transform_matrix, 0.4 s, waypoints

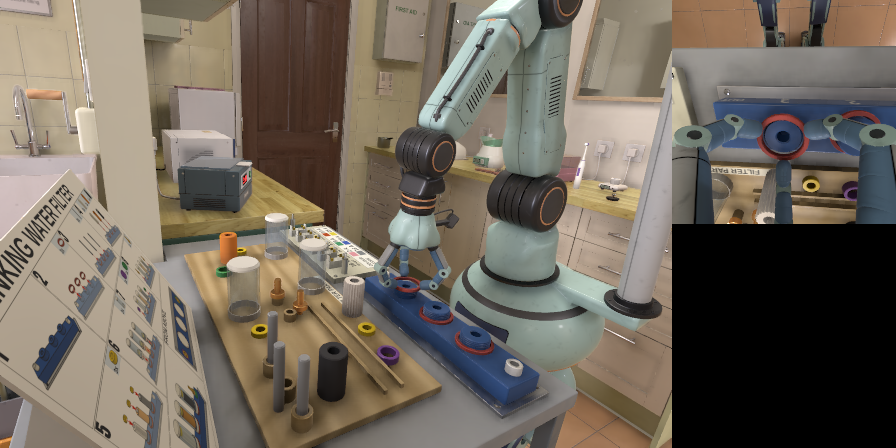R 264 -10 60, -5 -7 -100, 51 85 -9, 49, tips 0 -34 137, 29 14 134, -27 15 134. Base. Camera 719 475 382, -49 -82 -31, -87 50 6
matrix: -0.856 0.515 -0.051 0.264 0.517 0.853 -0.069 -0.010 0.008 -0.086 -0.996 0.060; gripper: 0.049; thumb: 0.000 -0.034 0.137; index: 0.029 0.014 0.134; middle: -0.027 0.015 0.134
base: 0.000 0.000 0.000

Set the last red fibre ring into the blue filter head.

matrix: -0.856 0.514 -0.051 0.264 0.517 0.853 -0.075 -0.010 0.005 -0.090 -0.996 0.050; gripper: 0.034; thumb: 0.000 -0.030 0.135; index: 0.023 0.012 0.131; middle: -0.024 0.013 0.132
